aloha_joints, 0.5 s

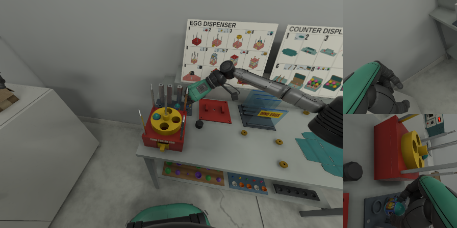R joints 76 46 -76 76 120 -65 -115, 573 -148 877, 42 26 -87, -53 85 0, 14, tips 15 26 125, 15 66 126, 7 44 65, -10 41 58, -21 40 53. L joints 52 100 -30 105 104 -66 -5, 455 441 1088, 0 0 -100, -97 25 0, 13, tips 15 -27 124, 15 -67 126, 6 -43 74, -10 -40 66, -21 -39 60. Torso joints 246. Base. Head -6 41. Camera 136 -9 1296, 66 -8 -75, -11 -99 1
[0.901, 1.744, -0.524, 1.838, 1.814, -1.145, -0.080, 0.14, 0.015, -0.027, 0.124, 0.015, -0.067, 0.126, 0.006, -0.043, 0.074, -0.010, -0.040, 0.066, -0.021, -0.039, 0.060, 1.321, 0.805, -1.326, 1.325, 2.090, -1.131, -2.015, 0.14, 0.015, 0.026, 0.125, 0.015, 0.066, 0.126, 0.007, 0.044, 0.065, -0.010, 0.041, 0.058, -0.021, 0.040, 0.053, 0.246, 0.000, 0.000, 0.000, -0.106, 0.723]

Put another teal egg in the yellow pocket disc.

[0.902, 1.747, -0.528, 1.836, 1.818, -1.142, -0.084, 0.14, 0.015, -0.027, 0.124, 0.015, -0.066, 0.126, 0.006, -0.043, 0.073, -0.010, -0.040, 0.066, -0.021, -0.039, 0.059, 1.292, 1.064, -1.240, 1.584, 2.241, -1.278, -2.278, 0.00, 0.015, 0.035, 0.123, 0.016, 0.056, 0.124, 0.007, 0.045, 0.063, -0.010, 0.041, 0.057, -0.022, 0.042, 0.051, 0.246, 0.000, 0.000, 0.000, -0.104, 0.722]
